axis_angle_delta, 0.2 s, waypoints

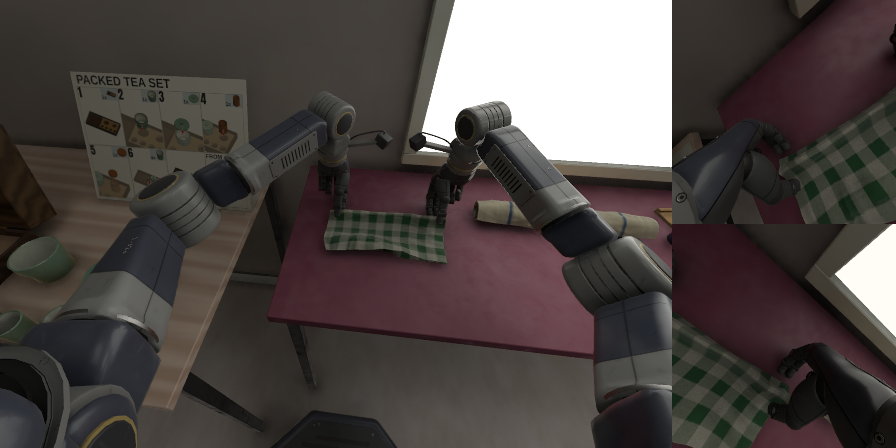R 596 -175 806, -47 0 -88, 88 1 -47, 44, tips 15 16 124, 24 75 125, 7 77 125, -10 40 65, -21 40 58. L 593 61 806, -47 0 -88, -88 -1 47, 44, tips 15 -16 125, 24 -73 126, 6 -76 125, -10 -41 62, -22 -40 57. Base. Camera 112 9 1285, 66 8 -74, 12 -99 0

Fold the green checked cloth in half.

right position: 1.5 0.0 0.5; rotation: -0.77 -0.63 -0.13 0.3; gripper: 5.1; thumb: 0.0 -0.1 0.0; index: -0.1 0.9 -0.1; middle: 0.0 0.3 0.0; ring: 0.0 0.0 0.1; little: 0.0 0.0 0.1
left position: 1.6 0.0 0.5; rotation: -0.08 -1.00 0.05 0.3; gripper: 5.0; thumb: 0.0 0.1 -0.1; index: 0.0 -1.0 -0.1; middle: 0.0 -0.2 0.0; ring: 0.0 0.0 0.2; little: 0.0 0.0 0.1
base: 0.0 0.1 0.0
